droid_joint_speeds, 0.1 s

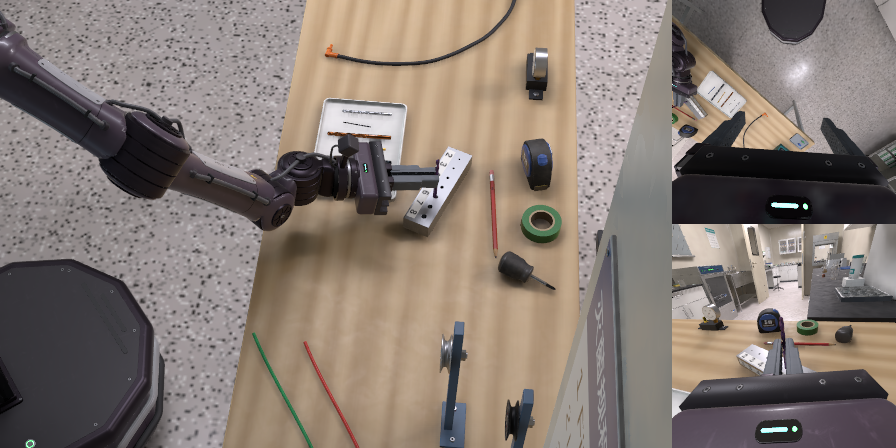R joints 49 51 -106 60 43 -38 -83, 641 -501 927, 89 -43 -17, -44 -90 0, 5. L joints 136 -6 -122 70 -74 55 160, 510 -34 1275, 0 0 -100, 0 100 0, 110. Torso joints 850. Camera -47 -1363 2295, 30 51 -80, 84 -54 -3

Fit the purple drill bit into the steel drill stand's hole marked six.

[0.06, 0.15, 0.00, 0.22, -0.14, 0.05, -0.06, 1.00, 0.01, 0.04, 0.03, 0.05, 0.00, -0.02, 0.02, 0.00, -0.001]
